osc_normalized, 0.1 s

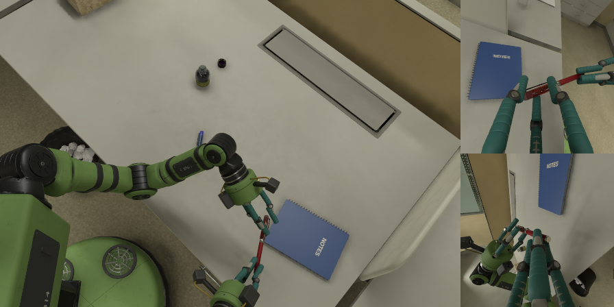R 564 36 168, 49 72 -50, 25 -66 -71, 14. L 598 138 165, 52 -64 -56, -23 -74 63, 36. Camera 454 -104 1103, 5 42 -90, 100 -2 5

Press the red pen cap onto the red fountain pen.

[0.000, 0.000, 0.000, 0.000, 0.000, 0.000, 0.82, -0.010, 0.013, 0.009, 0.000, 0.000, 0.000, 0.29]
